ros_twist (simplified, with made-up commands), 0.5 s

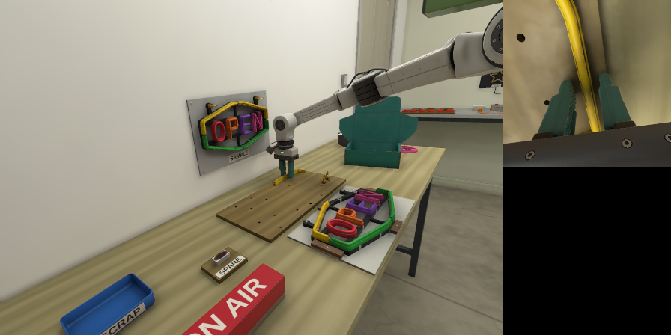R 950 -131 17, 0 0 -100, 100 -1 0, 30. Base. Camera 391 653 396, 66 -67 -33, -73 -68 -9

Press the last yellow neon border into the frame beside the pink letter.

twist: {linear: {x: 0.000, y: -0.001, z: -0.004}, angular: {x: 0.00, y: 0.00, z: 0.00}}
gripper: {position: 0.000}
cmd_vel: {linear: {x: 0.000, y: 0.000}, angular: {z: 0.000}}
